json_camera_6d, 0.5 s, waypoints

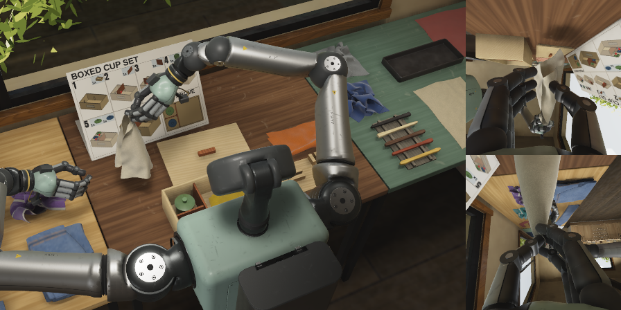R -267 -111 1618, -72 64 26, 44 72 -54, 0, tips 0 -7 146, 23 -3 145, 0 8 149, -23 -4 145. L -431 65 1693, 80 -3 60, -43 -73 54, 19, tips 0 18 144, 23 -19 146, 0 -18 146, -23 -19 146. Base. Camera 1554, 5 -62 -78
{"right": {"position": [-0.267, -0.111, 1.618], "rotation": [0.536, 0.278, 0.797, 0.435, 0.718, -0.544], "gripper": 0.000, "thumb": [0.000, -0.007, 0.146], "index": [0.023, -0.003, 0.145], "middle": [0.000, 0.008, 0.149], "ring": [-0.023, -0.004, 0.145]}, "left": {"position": [-0.431, 0.065, 1.693], "rotation": [-0.426, 0.684, 0.593, -0.427, -0.729, 0.535], "gripper": 0.019, "thumb": [0.000, 0.018, 0.144], "index": [0.023, -0.019, 0.146], "middle": [0.000, -0.018, 0.146], "ring": [-0.023, -0.019, 0.146]}, "base": [0.000, 0.000, 0.000]}

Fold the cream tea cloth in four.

{"right": {"position": [-0.267, -0.111, 1.618], "rotation": [0.536, 0.279, 0.797, 0.435, 0.717, -0.544], "gripper": 0.000, "thumb": [0.000, 0.002, 0.142], "index": [0.023, -0.003, 0.145], "middle": [0.000, -0.003, 0.145], "ring": [-0.023, -0.003, 0.145]}, "left": {"position": [-0.386, 0.076, 1.724], "rotation": [-0.340, 0.676, 0.654, -0.432, -0.730, 0.530], "gripper": 0.020, "thumb": [0.000, 0.020, 0.145], "index": [0.023, -0.018, 0.146], "middle": [0.000, -0.018, 0.146], "ring": [-0.023, -0.019, 0.146]}, "base": [0.000, 0.000, 0.000]}
